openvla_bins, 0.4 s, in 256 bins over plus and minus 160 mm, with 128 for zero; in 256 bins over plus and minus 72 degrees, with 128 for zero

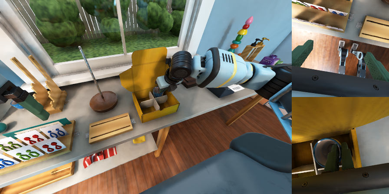R 89 -39 531, -16 34 93, 92 -28 26, 7. L -316 60 232, 0 70 72, 94 -25 24, 110. Base. Head -20 46. Camera 423, 0 -70 -72

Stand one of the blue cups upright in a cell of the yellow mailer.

128 138 139 128 128 128 0 128 128 128 128 128 128 255 128 128 128 128 128
